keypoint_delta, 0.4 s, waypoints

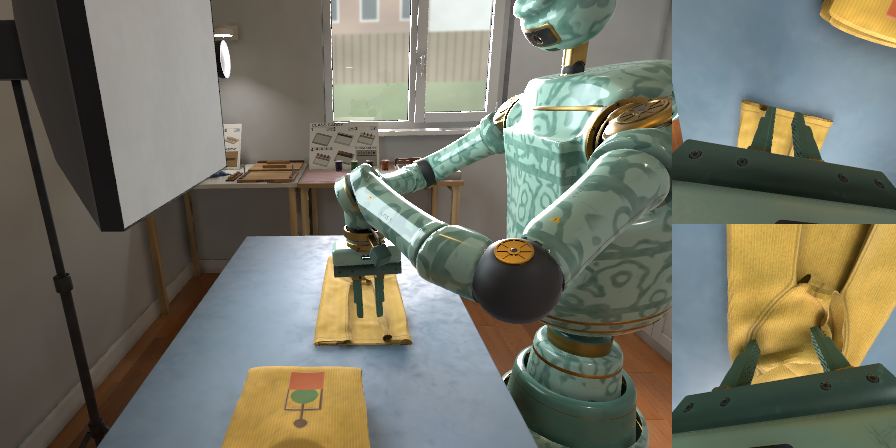R 76 442 1021, -6 100 -2, -93 -6 -37, 66. L 50 367 672, 5 100 0, -100 5 2, 22. Base. Camera 461, -1 30 95, 100 2 0

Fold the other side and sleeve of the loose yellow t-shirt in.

R494502498510502505484499493 L499501501501500499501500499 B500500500
